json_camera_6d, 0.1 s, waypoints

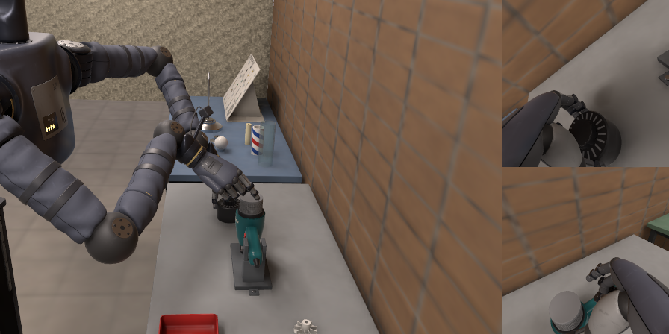R -24 55 1219, 40 54 74, 72 31 -62, 58, tips 15 -3 124, 15 96 125, 6 44 74, -10 40 66, -21 39 60. L -63 113 1499, -5 92 39, -98 2 -18, 69, tips 15 -5 124, 24 -88 125, 6 -88 125, -10 -43 56, -22 -42 51. Camera 735, 5 -92 -39
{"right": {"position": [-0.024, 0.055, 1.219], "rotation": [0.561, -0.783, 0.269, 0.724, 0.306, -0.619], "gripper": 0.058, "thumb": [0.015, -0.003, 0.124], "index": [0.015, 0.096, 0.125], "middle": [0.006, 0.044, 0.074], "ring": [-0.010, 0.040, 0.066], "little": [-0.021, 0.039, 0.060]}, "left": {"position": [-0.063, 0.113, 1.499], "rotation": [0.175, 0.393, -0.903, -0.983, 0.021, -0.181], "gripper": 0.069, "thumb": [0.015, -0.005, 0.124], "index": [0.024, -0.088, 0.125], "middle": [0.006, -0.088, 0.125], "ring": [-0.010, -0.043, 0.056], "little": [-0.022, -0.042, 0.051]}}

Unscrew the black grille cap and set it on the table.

{"right": {"position": [-0.015, 0.070, 1.236], "rotation": [0.560, -0.784, 0.268, 0.724, 0.306, -0.618], "gripper": 0.058, "thumb": [0.015, -0.003, 0.124], "index": [0.015, 0.096, 0.125], "middle": [0.006, 0.044, 0.073], "ring": [-0.010, 0.040, 0.067], "little": [-0.021, 0.039, 0.060]}, "left": {"position": [-0.064, 0.114, 1.501], "rotation": [0.180, 0.391, -0.902, -0.982, 0.024, -0.186], "gripper": 0.056, "thumb": [0.015, -0.004, 0.124], "index": [0.024, -0.089, 0.125], "middle": [0.006, -0.089, 0.125], "ring": [-0.010, -0.043, 0.056], "little": [-0.021, -0.042, 0.051]}}
